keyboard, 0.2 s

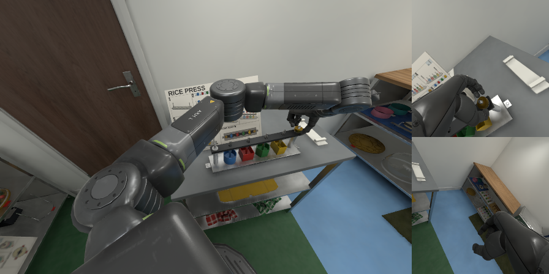R 568 197 -90, 0 100 0, 77 0 64, 12, tips 14 28 125, 15 66 126, 6 43 74, -10 41 66, -22 39 60. L 347 392 423, 1 100 0, 15 0 -99, 35, tips 15 -22 124, 24 -72 126, 6 -72 125, -10 -40 66, -21 -39 59. Base. Head 50 41. Camera 519, -6 70 71, 100 8 0

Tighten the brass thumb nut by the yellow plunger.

L> q20 x2 thumb 0 -1 0 index 0 2 0 middle 0 1 0
